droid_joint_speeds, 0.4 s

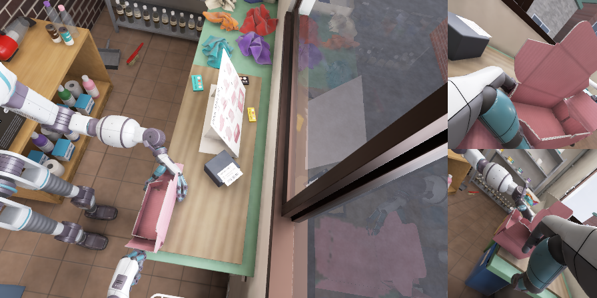R joints 21 44 -16 112 88 -68 -67, 540 -194 921, 21 26 -94, 3 96 27, 32, tips 22 22 153, 21 94 155, 8 54 93. L joints 6 15 0 103 79 -58 8, 551 94 861, -9 -93 -37, -100 10 1, 119, tips 21 21 147, 30 -130 153, 6 -131 154. Torso joints 549. Base. Camera 734 -185 1949, 3 44 -90, 98 14 11

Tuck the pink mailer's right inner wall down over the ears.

[0.03, -0.15, -0.05, 0.00, 0.04, 0.06, 0.00, 0.73, 0.000, 0.000, 0.000, 0.000, 0.000, 0.000, 0.000, 0.000, 0.000, 0.00, 0.00, 0.00, 0.00, 0.00, 0.00, 0.00, 0.00, 0.003, -0.002, -0.001, 0.002, -0.005, -0.004, 0.000, 0.000, 0.000, 0.000, 0.000, 0.000, 0.000]
